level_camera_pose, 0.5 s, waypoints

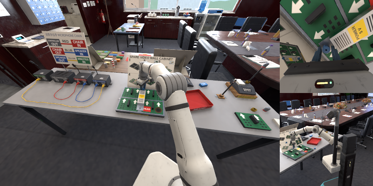R 28 574 614, 0 100 0, -62 0 -78, 32. Base. Camera 1428, 0 71 70, 100 0 0
R507644403500600500438500422032 B500500500

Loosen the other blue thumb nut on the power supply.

R507644404500600500411500454000
